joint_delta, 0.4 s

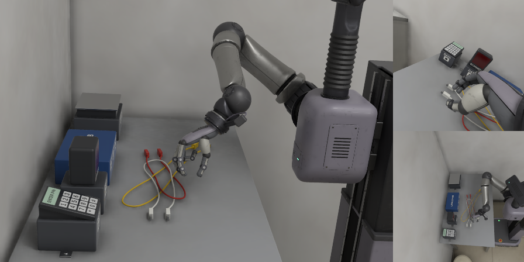R joints 127 25 71 129 68 60 -58, 398 104 114, 3 37 -93, 100 1 4, 23, tips 13 21 104, 20 56 105, 5 58 105, -9 33 56. Torso joints 698. Base. Camera 495 1254 649, -8 -93 -35, -100 6 6

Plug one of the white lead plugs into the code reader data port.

R404554436443353394485500t500500500i500501500m500499500r500501500 B500500500
